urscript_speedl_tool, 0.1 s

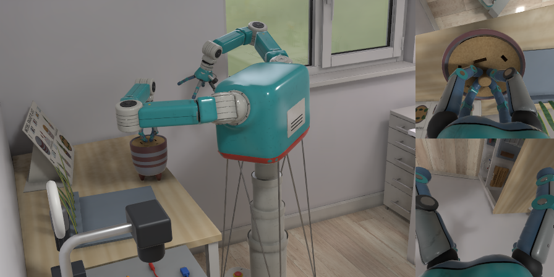R -81 663 2342, -35 93 9, -91 -37 19, 126, tips 0 -94 107, 94 0 109, 0 95 109, -95 0 109. L -279 744 2001, -3 100 -2, 83 1 -56, 14, tips 0 13 122, 14 0 122, 0 -14 122, -14 0 122. Base. Camera 920, -2 35 94, 100 5 0

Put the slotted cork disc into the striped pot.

speedl(in_tool([0.000, 0.000, 0.000, 0.00, 0.00, 0.00]), a=5) # right
rq_move(0) # right
set_thumb([0.000, 0.000, 0.000]) # right
set_index([0.000, 0.000, 0.000]) # right
set_middle([0.000, 0.000, 0.000]) # right
set_ring([0.000, 0.000, 0.000]) # right
speedl(in_tool([-0.002, 0.003, 0.027, 0.00, 0.00, 0.00]), a=5) # left
rq_move(255) # left
set_thumb([0.000, 0.000, 0.000]) # left
set_index([0.000, 0.000, 0.000]) # left
set_middle([0.000, 0.000, 0.000]) # left
set_ring([0.000, 0.000, 0.000]) # left
set_base([0.000, 0.000, 0.00])
